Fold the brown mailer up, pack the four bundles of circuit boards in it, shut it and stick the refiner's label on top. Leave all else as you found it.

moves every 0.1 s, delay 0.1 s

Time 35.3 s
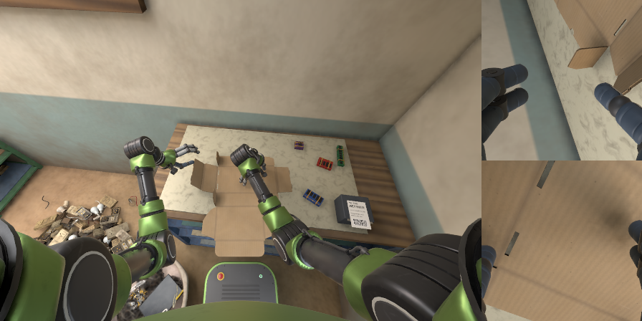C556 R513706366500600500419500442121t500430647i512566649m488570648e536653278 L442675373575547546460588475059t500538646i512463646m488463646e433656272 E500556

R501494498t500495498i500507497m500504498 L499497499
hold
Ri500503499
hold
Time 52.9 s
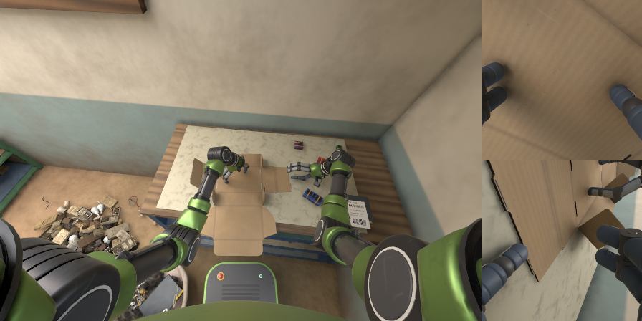C556 R560704367411543517457410508059t500461645i512538646m488538646e567652282 L491711369500600501589500546092t500552645i512444646m488443646e450655278 E500556

R488500500
R491497500
R492492500t500498501
R492488500
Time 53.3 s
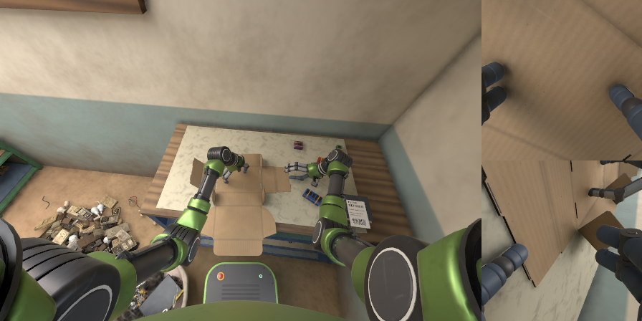C556 R558704368412544517456410508061t500460645i512538646m488538646e566653281 L490711369500600501589500546092t500552645i512443646m488443646e450655278 E500556

R490483500
R488480500t500505500
R484478499t500507500
R479478499t500510500
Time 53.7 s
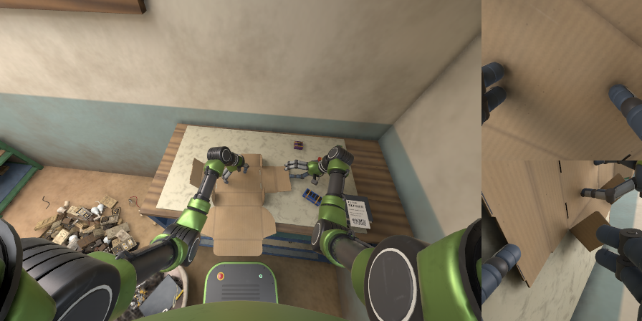C556 R556699368412545517455411508067t500454646i512538646m488538646e564653280 L490711369500600501589500546092t500551645i512443646m488443646e450655278 E500556

R474479499t500511500
R469483499t500511500
R464488500t500507500
R466490500t500501501
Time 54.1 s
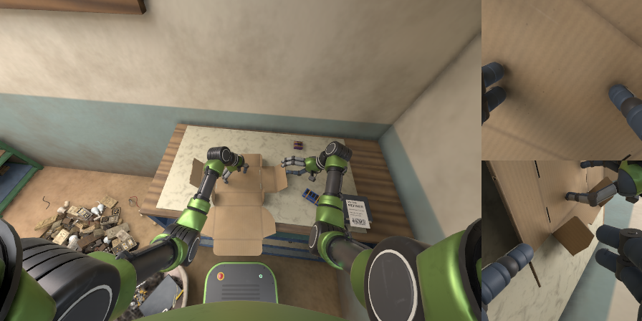C556 R550692368413546517455411508052t500468644i512538646m488538646e562654279 L490711369500600501589500546092t500552645i512443646m488443646e449655278 E500556

R483486500t500495502
R505483500t500492502
R528495500t500493501
R543512500
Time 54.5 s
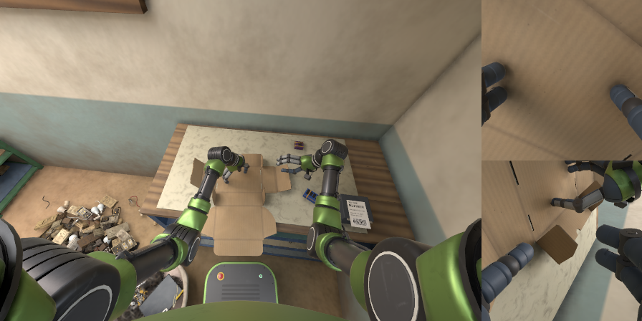C556 R547687368412544517457410508056t500465646i512538646m488538646e561655278 L491711369500600500589500546092t500552645i512444646m488444646e450655278 E500556

R544532500
R537542500t500498499
R518542500
R500536499
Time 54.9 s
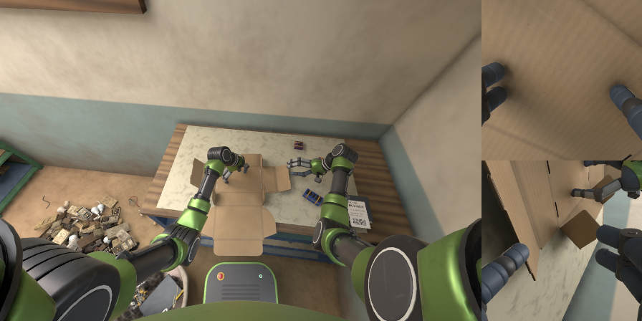C556 R560697368411543517458410508059t500462646i512538646m488538646e566653281 L491711369500600501589500546092t500552645i512444646m488443646e450655278 E500556

R479523499
R466512499
R459504500
R460499500
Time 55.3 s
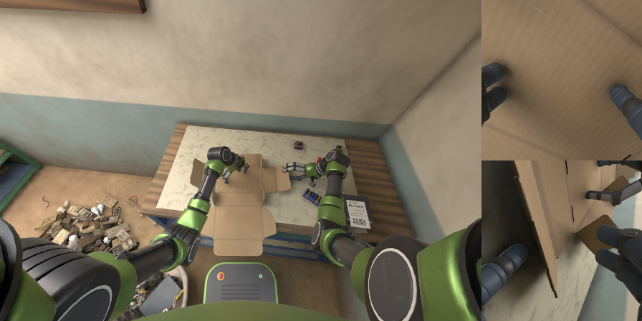C556 R554704367411543516457410508060t500461645i512538646m488538646e565653280 L491711369500600501589500546092t500552645i512444646m488443646e450655278 E500556

R470491500
R481482500
R486472500t500501501
R485467500
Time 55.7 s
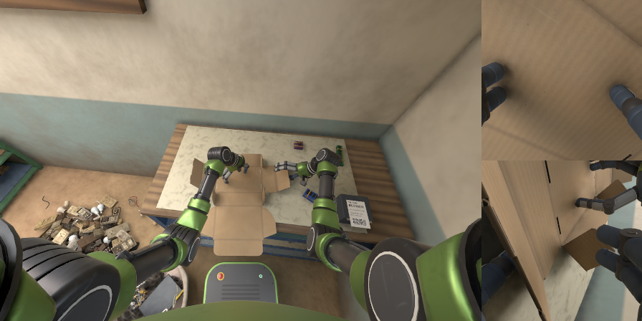C556 R545701368412544517457410508061t500460645i512538646m488538646e561655278 L491711369500600501589500546092t500552645i512443646m488443646e450655278 E500556

R480465500
R474466500t500503500
R470470500
R469475500t500503500
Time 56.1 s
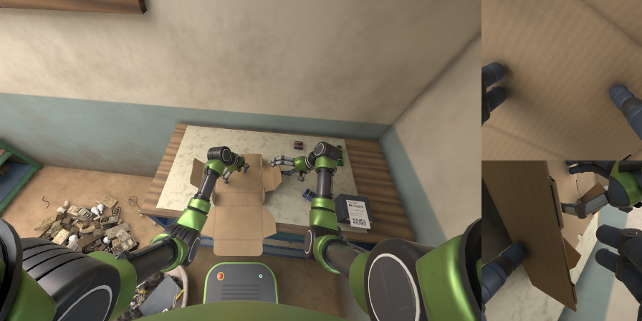C556 R538690368412544517457410508061t500460646i512538646m488538646e559655276 L491711369500600501589500546092t500552645i512443646m488443646e450655278 E500556

R476483500t500503500
R487491500t500503499
R511498500t500503499
R532501501500501500500
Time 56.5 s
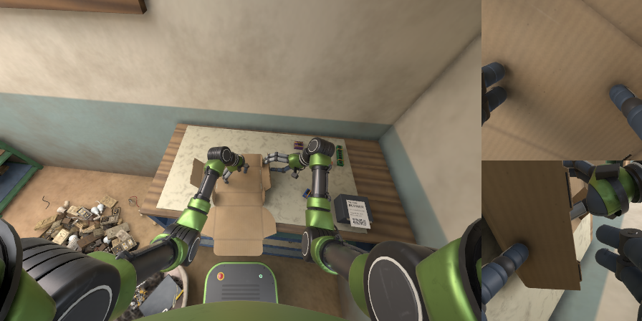C556 R531684368412544517457410508059t500462645i512538646m488538646e557656276 L491711369500600501589500546092t500552645i512444646m488443646e450655278 E500556

R538495506499509499500
R531487510499519498500
R522479513499525498500
R517477512499526498500t500499500
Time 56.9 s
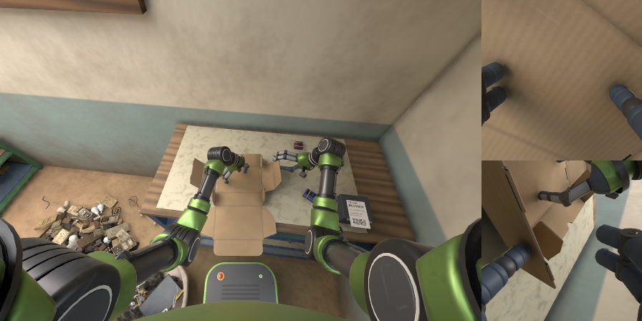C556 R542682370415545527457411514058t500463645i512538646m488538646e559655276 L491711369500600501589500546092t500552645i512443646m488443646e450655278 E500556

R515477510499524499500
R514480508500522499500
R510486505500515499500
hold
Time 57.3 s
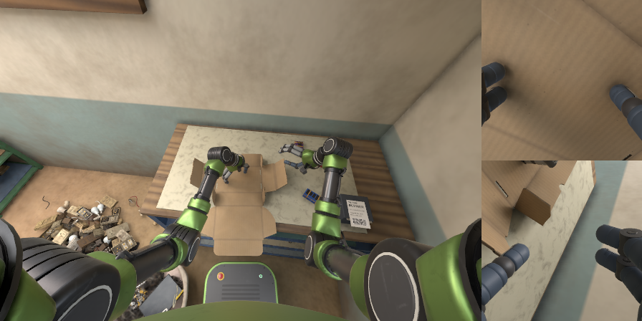C556 R548675374426547548461412526059t500462645i512538646m488538646e559657272 L491711369500600501589500546092t500552645i512444646m488443646e450655278 E500556

hold
hold
hold
R497497505498508504500t500505500i500492500m500495500
R494495510495517507500i500490500
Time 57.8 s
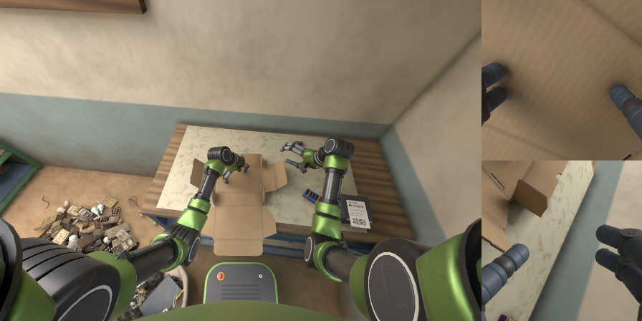C556 R548674374428547551462412527058t500462645i512538646m488537646e558657271 L491711369500600501589500546092t500552645i512444646m488443646e450655278 E500556

R491492514492526511500i500495500m500495500
R491492515489532513500t500505500i500495500m500495500
R491492514487536515500m500495500
R492494511486537516500t500502500m500498500
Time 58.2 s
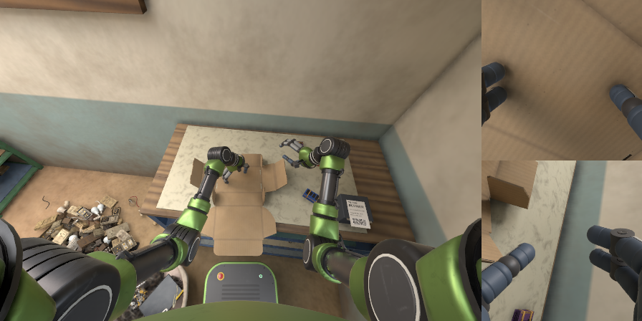C556 R546672379440545566483412544045t500468645i512529647m488531647e557657270 L491711369500600501589500546092t500552645i512444646m488443646e450655278 E500556

R494496507485538516500t500511498i500491498m500491498
R495498503484537516500t500503500i500497500m500497500
R495500499482537516500t500510498i500493499m500492499
R494502496481536517500t500496501i500504501m500502501
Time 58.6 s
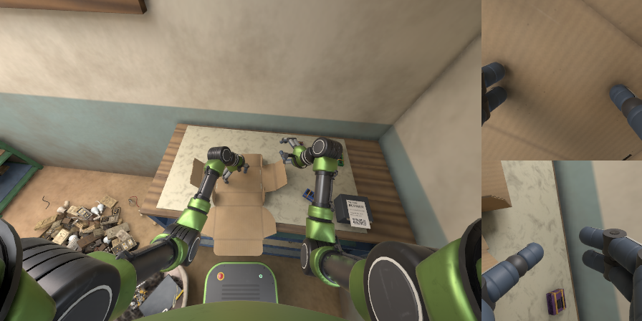C556 R545670382463548579520421558033t500475644i512524646m488526646e555658268 L491711369500600501589500546092t500552645i512444646m488443646e450655278 E500556

R493504491480536517500
R493506487480536517500
R492507482479535516500
R490508478478535516500m500501500
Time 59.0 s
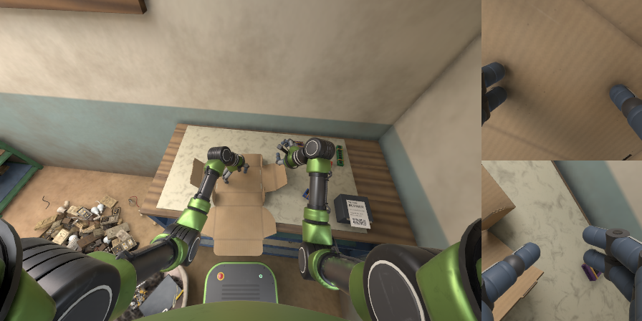C556 R543672379485561578557441557038t500472645i512527647m488527647e553658266 L491711369500600501589500546092t500552645i512444646m488443646e450655278 E500556

R488508474477534516500
R485508470476533516500
R483507466475533516500
R481507463474532516500
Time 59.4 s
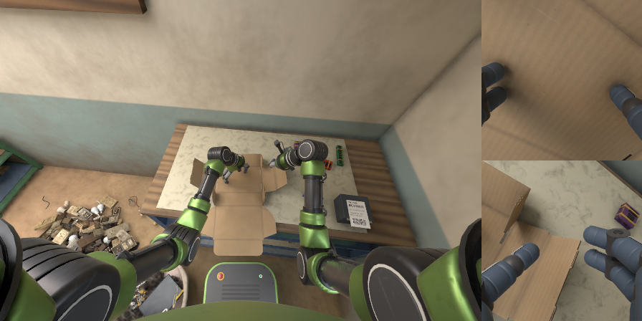C556 R540675370500578562585467541039t500471645i512527647m488527647e552659264 L491711369500600501589500546092t500552645i512444646m488443646e450655278 E500556

R478506460473532515500
R475506457474530515500
R470514451483526514500
R466524446495521513500
